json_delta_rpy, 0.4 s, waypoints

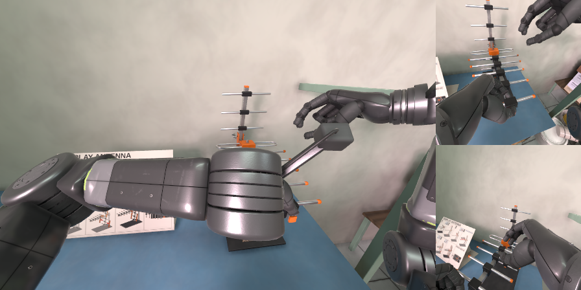R 488 -222 423, 26 64 -72, 86 18 47, 24, tips 15 28 124, 24 66 125, 6 66 125, -10 40 66, -22 39 59. L 387 -160 294, 8 -63 -77, -100 -9 -2, 11, tips 15 -30 124, 15 -66 125, 7 -44 63, -11 -43 56, -22 -42 51. Base. Head -2 17. Camera 150 -6 534, 91 -4 -41, -4 -100 0

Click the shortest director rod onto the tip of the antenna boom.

{"right": {"position": {"x": 0.4, "y": -0.2, "z": -0.4}, "rotation": {"roll": 0.0, "pitch": 0.1, "yaw": 0.0}, "thumb": {"thumb_x": 0.2, "thumb_y": -0.5, "thumb_z": -0.3}, "middle": {"middle_x": 0.0, "middle_y": -0.3, "middle_z": -0.1}, "ring": {"ring_x": 0.0, "ring_y": 0.2, "ring_z": -0.7}, "little": {"little_x": 0.1, "little_y": 0.2, "little_z": -0.3}}, "left": {"position": {"x": -0.2, "y": 0.5, "z": 42.4}, "grip": 0.20, "thumb": {"thumb_x": -0.1, "thumb_y": 6.5, "thumb_z": 0.5}, "index": {"index_x": 0.0, "index_y": -3.4, "index_z": -0.1}, "middle": {"middle_x": 0.0, "middle_y": 0.7, "middle_z": 8.3}, "ring": {"ring_x": 0.1, "ring_y": 2.6, "ring_z": 6.6}, "little": {"little_x": 1.0, "little_y": 2.4, "little_z": 6.7}}, "base": {"forward": 0.0, "left": 0.1, "turn_left": 0.0}}
